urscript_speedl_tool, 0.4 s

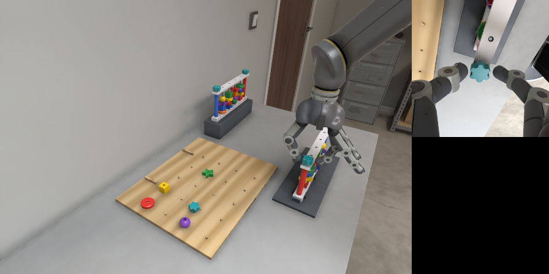R 289 428 602, 0 100 0, 95 0 -31, 36, tips 0 -31 176, 30 122 160, 0 29 178, -30 122 160. Base. Camera 595, 0 52 85, 100 -1 0

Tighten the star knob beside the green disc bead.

speedl(in_tool([0.001, -0.001, 0.000, 0.01, -0.01, -1.98]), a=5)
rq_move(194)
set_thumb([0.000, 0.000, 0.000])
set_index([0.000, 0.000, 0.000])
set_middle([0.000, 0.000, 0.000])
set_ring([0.000, 0.000, 0.000])
set_base([0.000, 0.000, 0.000])
